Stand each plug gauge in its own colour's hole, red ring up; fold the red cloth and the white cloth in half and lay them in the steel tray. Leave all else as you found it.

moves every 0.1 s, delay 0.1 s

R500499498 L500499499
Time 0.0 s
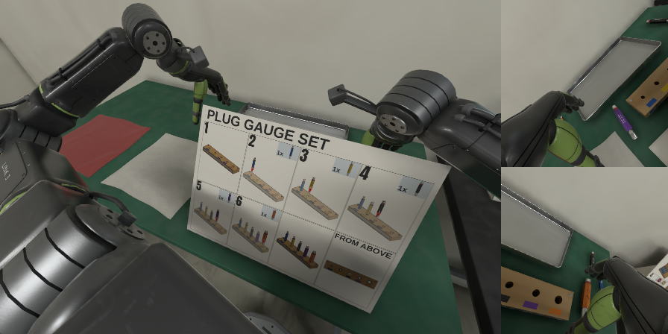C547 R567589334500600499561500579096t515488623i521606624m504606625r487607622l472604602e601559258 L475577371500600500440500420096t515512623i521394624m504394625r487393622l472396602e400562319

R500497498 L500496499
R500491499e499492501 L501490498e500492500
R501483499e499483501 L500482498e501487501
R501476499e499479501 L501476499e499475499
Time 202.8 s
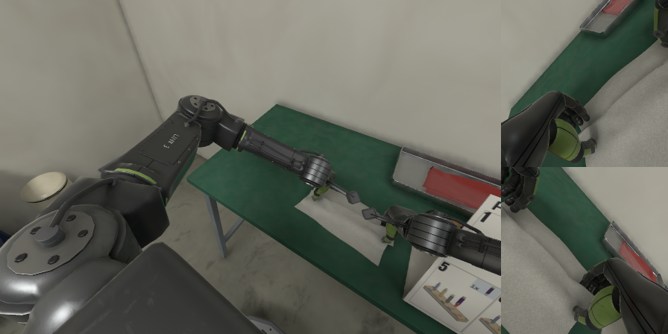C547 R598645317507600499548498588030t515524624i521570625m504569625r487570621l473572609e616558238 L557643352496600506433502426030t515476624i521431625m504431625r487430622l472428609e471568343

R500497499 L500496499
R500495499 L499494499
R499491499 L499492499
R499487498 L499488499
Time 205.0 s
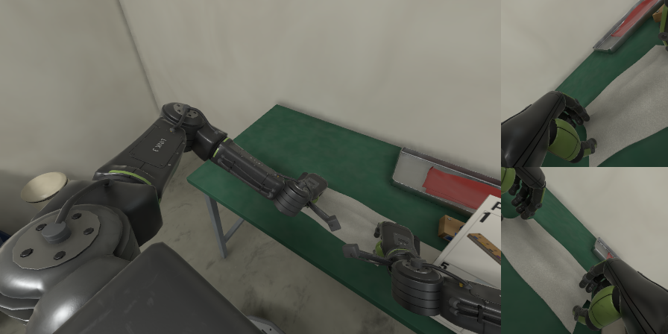C547 R587641307519596521545472585030t515524624i521570625m504570625r487570621l473572609e618564232 L550639344514596525434528430030t515476624i521431625m504430625r487430622l472428609e461572344

R500513499 L500513499
R499513499 L499513498
R499508499 L499509498
R498505497 L497505496
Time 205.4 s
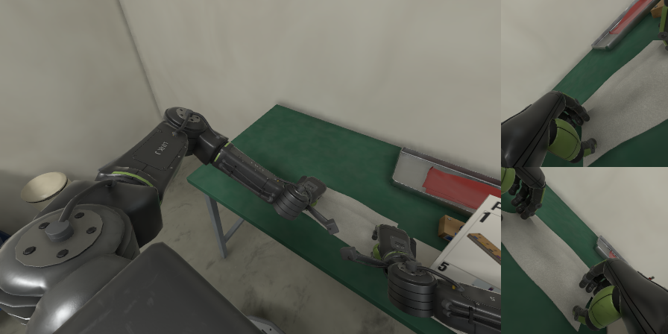C547 R587645307519596521544472585030t515524624i521570625m504570625r487570621l473572609e618567233 L550644344514596525434528430030t515476624i521431625m504430625r487430622l472428609e461575343

R498503495499500500500t501500501 L495502494499500501500
R497503493498500501500e500498501 L494502492
R496502491498500501500t501496501 L492501490499500501500t500504501
R494501490498500501500t501493502 L491501488498500502500t500506501e499499500
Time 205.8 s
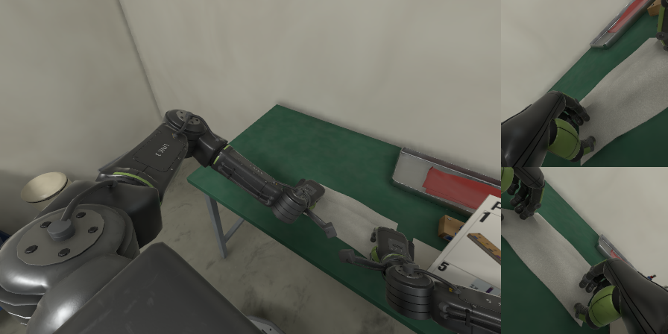C547 R586646305519596520545473585025t515530623i521570625m504570625r487570621l473572609e618568233 L548645343513596524434527430026t515472623i521431625m504430625r487430622l472428609e461576343

R494501489498500501500t501491502 L491500487498500502500e500498500
R494501489498500501500t501490502 L491500487498500502500t500509501e499500500
R494502489498500501500t500489501 L490501488t500508501e499500500
R494502490498500501500t500488501 L490501488499500501500e499502499
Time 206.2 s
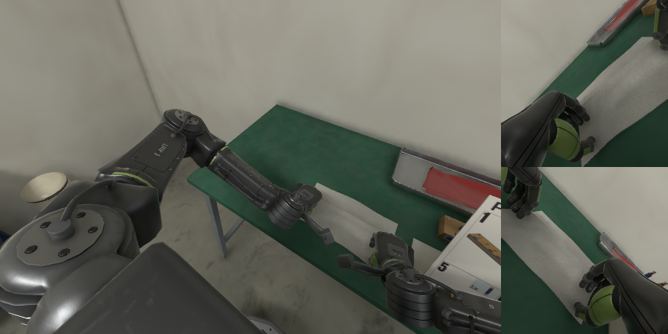C547 R584646302517597518545476586025t515530624i521570625m504570625r487570621l473572609e618567232 L545645338511597522433523429027t515473624i521431625m504430625r487430622l472428609e460576343

R494502489498500501500t500487502 L491501488498499502500t500508502e498502500
R494502489497500501500t500488502 L491501487t500508502e499502500
R494502489497500501500t500487502 L490501487498500502500t500509502
R494502489498500501500 L490501487
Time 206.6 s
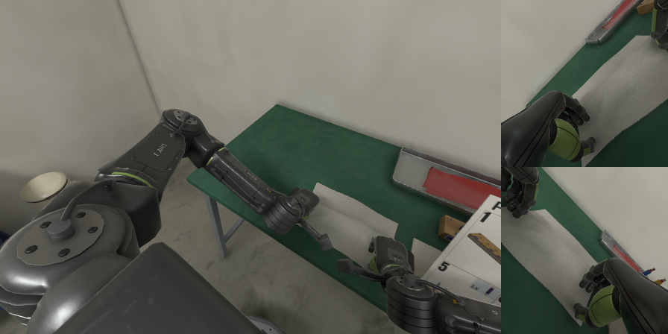C547 R582646299516597516545478586027t515528624i521570625m504570625r487570621l473572609e618567231 L542645334509598520434521428028t515474624i521431625m504430625r487430622l472428609e459576343

R494503489498500501500t500487501 L491502488499500502500t500509501
R495503490498500501500 L492502490499500502500
R495503492498500501500t500486501 L494502492
R497503494t500487502 L496502495499500501500t500509501
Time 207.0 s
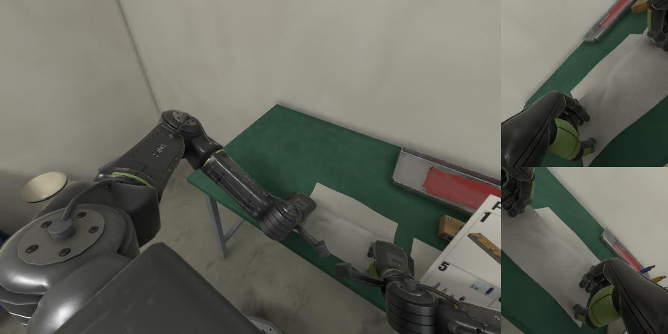C547 R580646295515598513546481587029t515526624i521570625m504570625r487570621l473572609e619567231 L538645329507598518433518428029t515475625i521431625m504430625r487430622l472428609e458576343

Rt500487502
Rt500487502
hold
Rt500486501
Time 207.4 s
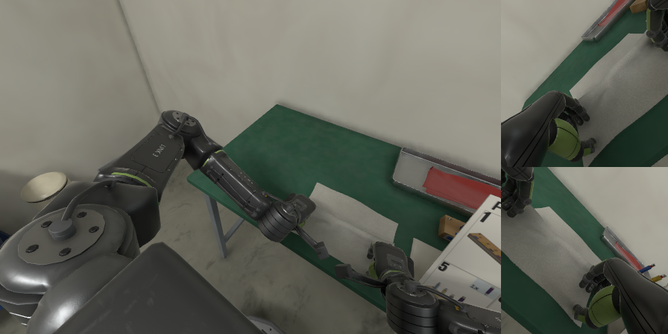C547 R579646294515598513546482587029t515525624i521570625m504570625r487570621l473572609e619567231 L538645328507598518433517428029t515475625i521431625m504430625r487430622l472428609e458577343

hold
hold
R500496498t500483501i500502500m500502500r500502500l500502500 L499494499t500512500i500498500m500498500r500498500l500498500
R502489500498500501500 L501488501499500501500
R507486506498500501500i500501500e502484499 L506486507498500501500t500504500
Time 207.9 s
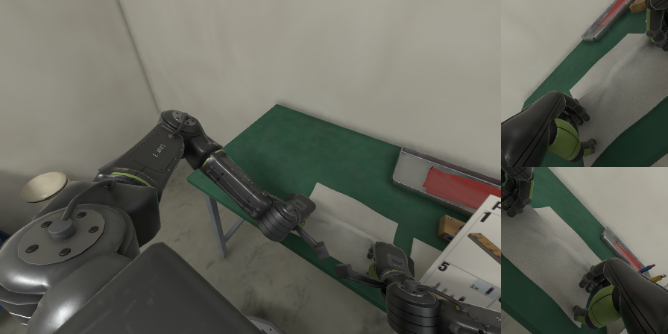C547 R579646294515598512546482587031t515524624i521570625m504570625r487570621l473572609e619567230 L538645328506598517433517428031t515477625i521431625m504430625r487430622l472428609e458576343

R511488512497500502500t500507499e501484500 L510488512498500502500t500495500
R516493518496500502500t500512499e500485502 L514493518497499504500t500492500
R520496521495500503500t500512499e499485504 L517496521495499505500
R522496523494500503500 L518496522495500504500e511487502
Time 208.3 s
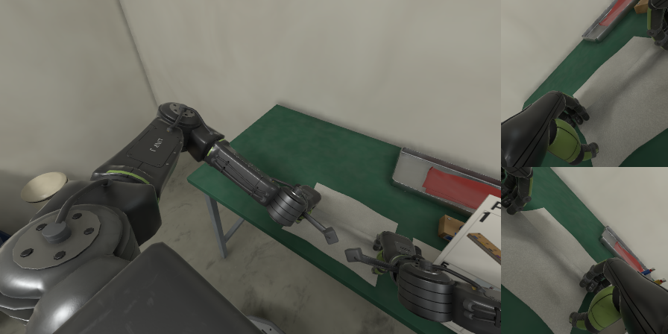C547 R584641299512599507547488588040t515516625i521571625m504571625r487572621l472573609e620561231 L542640333502599514433511427037t515481625i521429625m504429625r487428622l472426609e460572344

R520496522494501503500 L516496520496500504500
R515496517496501502500 L513496516497500503500
R510498511498500501500 L509498510498499502500
R505498505499500501500 L504498504
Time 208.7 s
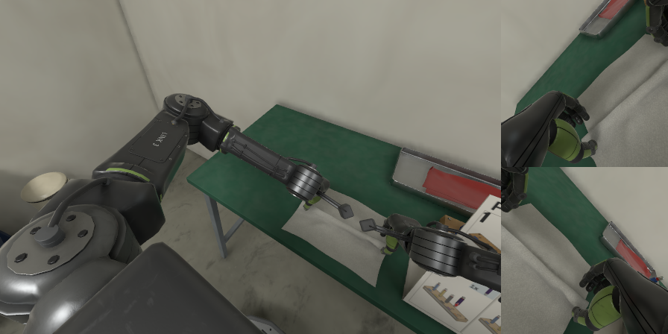C547 R593640308507600498548498588034t515522624i521571625m504571625r487572621l472573609e618555233 L548639342496600506432502426034t515478625i521429625m504429625r487428622l472426609e464567344

L500498500500500500500
L499499499
hold
Rt500504500i500497500m500496500r500497500l500497500 Lt500496499i500503500m500504500r500503500l501503500
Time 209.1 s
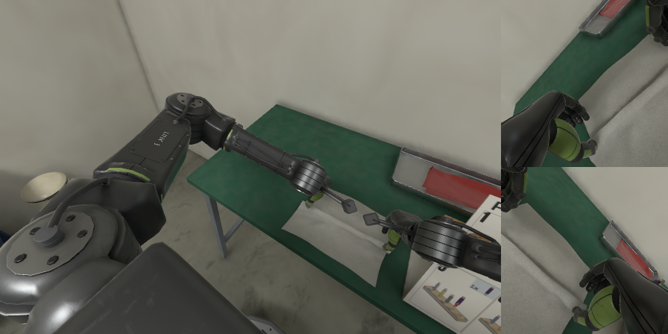C547 R594640310506600497548499588034t515522624i521571625m504571625r487572621l472573609e618555233 L550639343495600505433501426034t515478625i521429625m504429625r487428622l472426609e465567344

R499502499t500510498i500496499m500497499 L498502499t501490498m500502500
R498505499t500503500i500497500m500497500 L498505498t500497500m500503500r500503500
R497507499t501510497i500495499m500497499 L498507498t501491498i500504499m500502499l500501500
R498507499t500497501i500500501m500500501 L498507499t499503501i500499500m500500501r500502500l500502500
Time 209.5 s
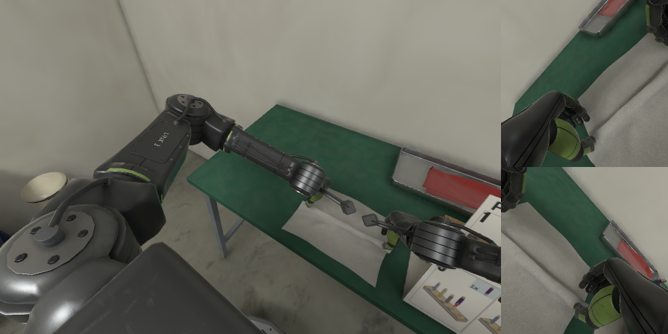C547 R594641310506600497548499588024t515529623i521568625m504568625r487569621l472571609e618556234 L549640343495600505433501426025t516472624i521432625m504431625r487431622l473429609e465568344

R498507499t500507499i500497500m500498500r500495500l500495500 L498507499i500499500m500500501r500500499l500501500
R498508499t499494502i500502501m500501501r500499500l500499500 L498508499t499505501i500499501r500499500
R499509499l500501500 L499509499r500499500l500499500
R499509499m500501500 L499509499m500500499
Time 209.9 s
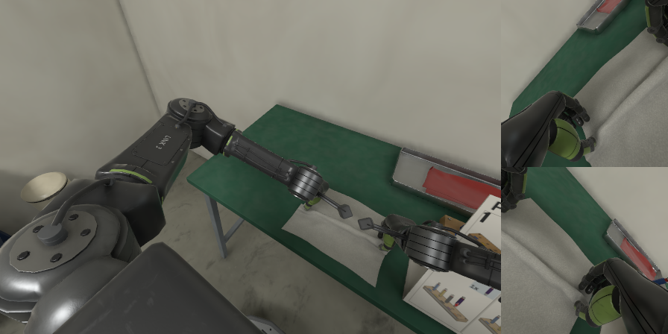C547 R593645310506600497548499588020t515531623i521566625m504567625r487566621l472568609e618559235 L549644343495600505433501426027t515474624i521432625m504432626r487432621l473430609e465570344

R499506499 L499506498
hold
hold
Rt502497500
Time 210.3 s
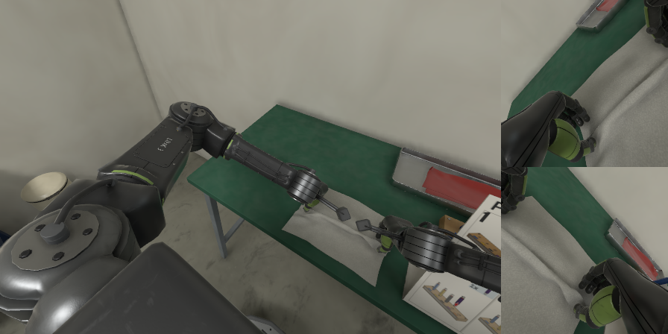C547 R593647310506600498548499588025t514527624i521567626m504568625r487568621l472570609e618560236 L549646343496600506433502426027t515474624i521432626m504432625r487431622l473430609e466572344

R500503498t502492500i500505500m500505500r500506500l500505500
R500500497t502489500i500507500m500507500r500507500l500507500 L498502498502501498500
R500495497t502488501i500508500 L498501497504501496500i501500499e497502500
R499492497t502490501 L497501497505500496500i501500500
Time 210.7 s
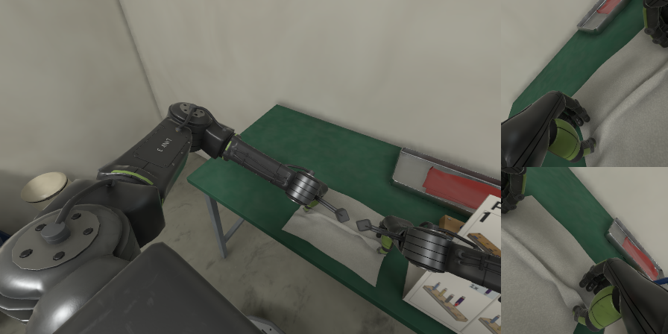C547 R593647310506600497548500588036t515521624i521573626m504573625r487573621l472576609e617560235 L549646343498600508432505426027t514474624i521433626m504432625r487431622l473430609e465572344

R499491498t500497501i500501500 L497500496505500496500
R498492498t499502500i500499500e500494500 L496500496504500496500t501500501
R498493498t499504500e500493501 L496500495503501497500t502501501
R498494498 L496500494502501498500t502502501
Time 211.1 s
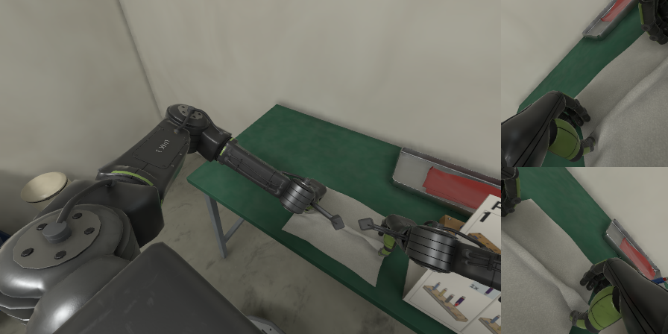C547 R593643309506600497548499588043t515516625i521575626m504575625r487575621l472577609e618558234 L548645342504599515433514427025t514472624i522432626m504432625r487431622l473430609e463573344

R498495497t500502500 L495501494501500499500t502504501
R498496497 L495501493
R498497497 L495501493t501506501
R498497497 L496501494t501507501
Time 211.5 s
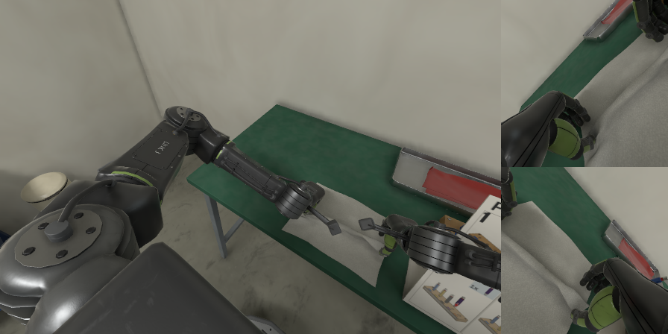C547 R592642308506600497548499588041t515519625i521574625m504575625r487575621l472577609e618557234 L547645340505599516433515428023t515470624i522432626m504432625r487431622l473430609e462574343

L496501495t501508501
Lt500509501
hold
Lt500508501
Lt500508501
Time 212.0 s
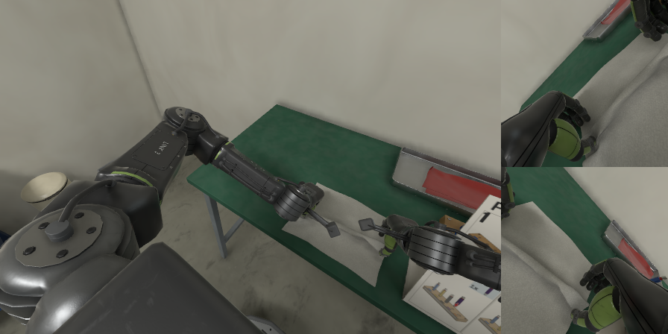C547 R592642308506600497548499588041t515519625i521574625m504575625r487575621l472577609e618557233 L546645339506599516433516428026t516473624i522432626m504432625r487431622l473430609e461575343

Lt499509501
R499501499 L498501498499500501500
R499503499 L499502498498500502500
R500506499 L499502500497500503500
R500508499 L499503500496499505500
R499509499 L500503500495499505500t499507502
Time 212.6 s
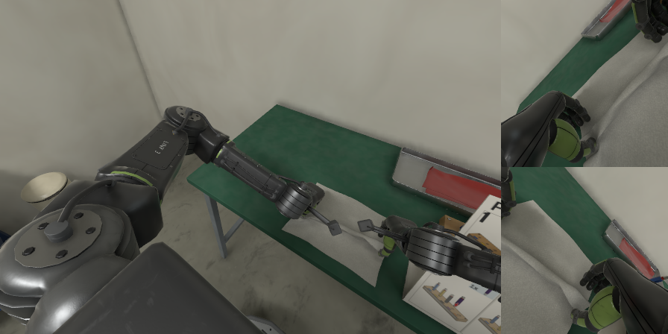C547 R592643308506600497548499588041t515519625i521574625m504575625r487575621l472577609e618558234 L546646339503599513433512427027t516474624i522432626m504432625r487431622l473430609e462574344

R499508500 L500503500495500504500
R499506500 L499503500496500504500
R499504500 L498503499497500503500
R500503499t500501500
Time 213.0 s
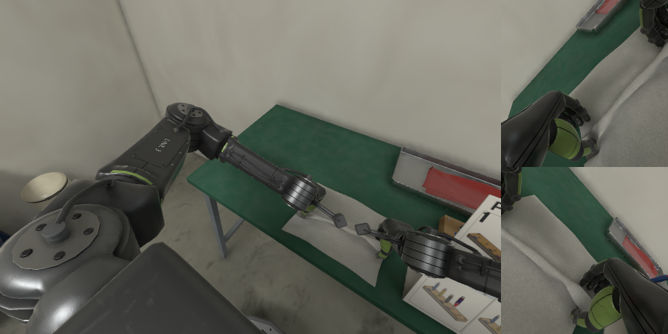C547 R592647308506600497548499588041t515519625i521574625m504575625r487575621l472577609e618560234 L547646339497600506433503426028t515475625i522432626m504432625r487431622l473430609e464572344

Lt499506500
Li499500500
Lt499505500
Rt501502500 Lt499503500
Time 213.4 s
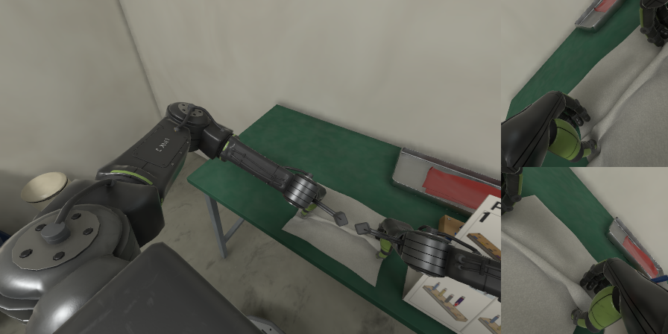C547 R592647308506600497548500588041t514518624i521574625m504575625r487575621l472577609e618561235 L547646340496600505433501426031t515478625i521432626m504432625r487431622l473430609e464572344

L498502499500500501500t500501500
Ri500498500m500499500r500499500 Lt500500499i500502500r500501500l500501500
Rt501513500i500488500m500488500r500488500l500489500 Lt500494500i500506500m500504501r500505500l500505500
R500504499i500488500 L498503499
Rt500501500m500489500r501489500l500489500 Li500507500m500505500r500505500l500505500
Rt502513497i500495498m500498499l501493500 Lt501494499i500502499m500505499r500504500l500504500
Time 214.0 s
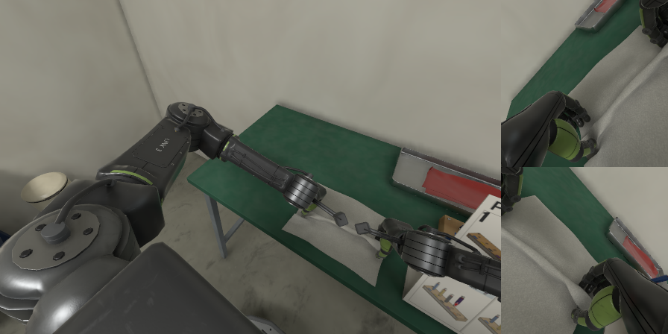C547 R592647308506600497548500588031t514520625i521566626m504565625r487566621l472569610e618560235 L547646340496600506433502426025t514474625i521433626m504435626r487435622l472433609e464572344

Rt502522495i499492498m500498499r500496500l501494500 Lt501496500i500505499m500501500r500504500l500504500
Rt503528493i499491497m500497498r500497500 Lt501491498i500509498m500502499r500505500l500505500
Lt501486496i499513497m500503499r500504500
Rt502516495i500496498m500497499r500498500l500499500 Lt502482493i499516495m500506498r500504500l500503500
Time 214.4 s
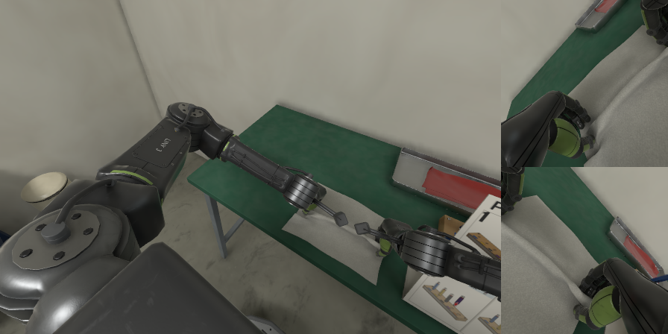C547 R592647308506600497548500588012t514532623i520556624m504561624r488559621l473561610e618561235 L547646340496600506433502426017t515468624i521433626m504438625r487440622l472439609e464572344

Ri500497500m500498500r500498500l500498500 Li499515496l500502500
Lt501493497r500502500l500502500
R500501498t501509497i500496499m500498500r500498500 Lt500497500i500508498
R499501498t501510497i500496499m500497500r500498500l500498500 L497502497t500500501i500506498r500502500l500502500
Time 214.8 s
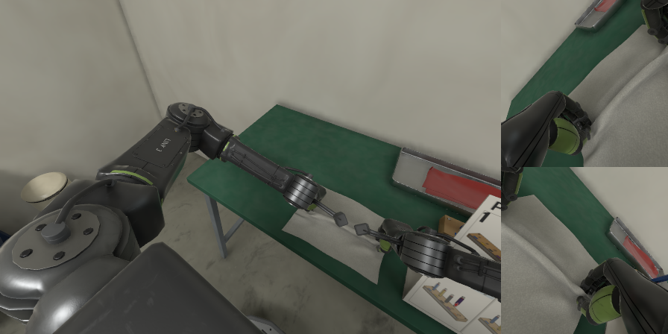C547 R592648308506600497548499588001t516540621i520554623m504559624r488557621l473559610e618561235 L547646340496600506433502426000t517453619i520443624m504444623r487444622l472442609e464572344

R499501498501500499500t501509498r500498500 L497502497500500500500t500503502i500504499m500500501l500502500
Rt501507499i500497500r500498500l500498500 Lt500505502i500503499r500502500l500502500
Rt500504499i500498500m500498500r500498500l500498500 L498501498t500506503i500503500
Rt500501500i500498500r500498500l500498500 Lt500506503i500502500r500501500l500501500
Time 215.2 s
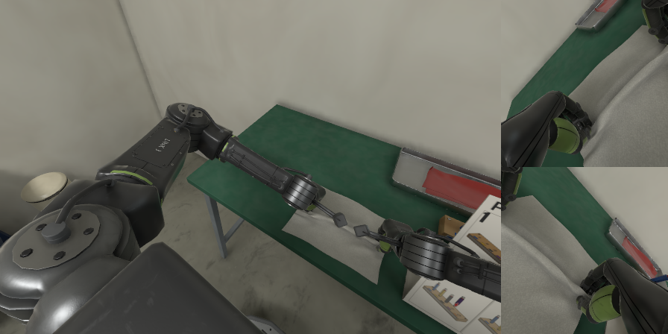C547 R592647308507600499548498588000t516541622i520554624m504557624r488555622l473557610e618561234 L547646339497600506433502426000t516455620i521443625m504444624r487446622l472444609e463572344

Rt500500501i500499500r500498500l500498500 Lt499505502r500501500
Rt500498501i500500501 L498502498m500500501r500502500l500502500
Rt500497501m501500500 Lt500503501
Rr500498500l500499500 Li500501500
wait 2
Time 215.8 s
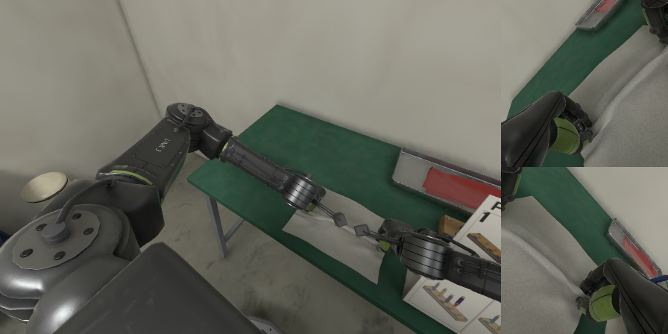C547 R592647308507600499548498588001t516539623i520553625m505557625r488552622l472554610e618561234 L547646339497600506433502426003t515461623i521444625m504444625r487449622l472447609e463572344

Lr500501500
Rt500499500m499499500 L498501498r500501500
R499501497t500504499i500498499m499498500 L500495499t500506501i500497500m500496500r500494501l499495501
Rt500506499i500497499 L503489502499500502500t500512501i500490500m500489500r500489500l499487501e504489502
R499500498 L509487509498500502500t499514500i500486500m500486500r500478501l501483500
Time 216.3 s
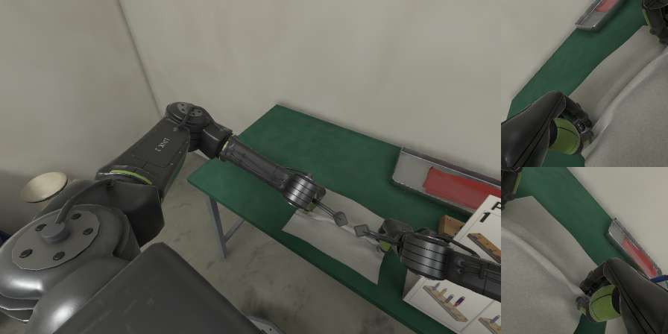C547 R592647308507600499548498588001t516539623i520554625m504556625r488551622l472553610e618561234 L547645339496600505433501426008t515465624i521442625m504442625r487446622l471444610e463572344

Rt500506498i500496499m500498499l500499500 L513490514497500503500i500488500r500485500l501486499
Rt500506498i500495499r500499500l500498500 L517495519496500504500t500506500i500494500r500491499l501491499
Rm501497499 L520497522496500504500r500498499
L519499520496500504500
